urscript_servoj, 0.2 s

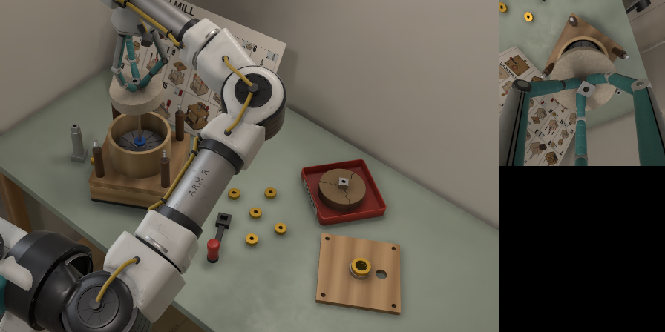R joints 117 7 -83 87 109 -100 -30, 562 116 297, 0 0 -100, -39 92 0, 13, tips 0 -8 197, 14 6 198, -14 6 198. Torso joints 256. Camera -316 -581 1272, 61 29 -74, 50 -86 7
servoj([2.0448, 0.1235, -1.4522, 1.5248, 1.9100, -1.7385, -0.5222])
rq_move(236)
set_thumb([0.000, -0.008, 0.197])
set_index([0.014, 0.006, 0.198])
set_middle([-0.014, 0.006, 0.198])
set_torso([0.256])

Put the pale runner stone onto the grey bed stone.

servoj([2.0379, 0.1275, -1.4541, 1.5350, 1.9050, -1.7324, -0.5178])
rq_move(218)
set_thumb([0.000, -0.002, 0.195])
set_index([-0.028, -0.004, 0.177])
set_middle([0.027, -0.002, 0.178])
